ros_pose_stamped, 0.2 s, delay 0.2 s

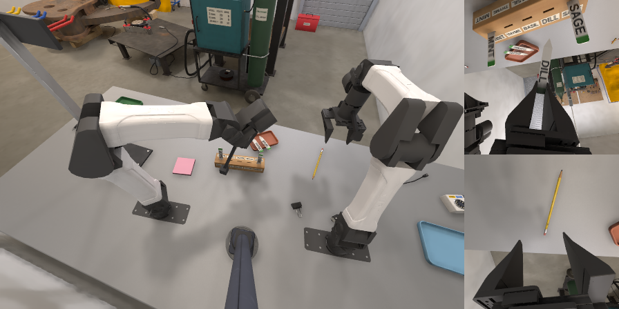R 396 -297 121, -4 -2 -100, -9 100 -2, 75. L 309 58 161, 76 -7 -64, 33 90 30, 15. Camera -89 13 634, 56 11 -82, 19 -98 0
right_pose: {position: {x: 0.3965, y: -0.2969, z: 0.1212}, orientation: {x: 0.047, y: -0.999, z: 0.012, w: 0.018}}
right_gripper: {position: 0.0750}
left_pose: {position: {x: 0.3092, y: 0.0579, z: 0.1606}, orientation: {x: 0.219, y: 0.880, z: 0.066, w: 0.417}}
left_gripper: {position: 0.0153}

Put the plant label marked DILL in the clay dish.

left_pose: {position: {x: 0.3230, y: 0.0383, z: 0.1541}, orientation: {x: 0.347, y: 0.851, z: 0.093, w: 0.382}}
left_gripper: {position: 0.0132}
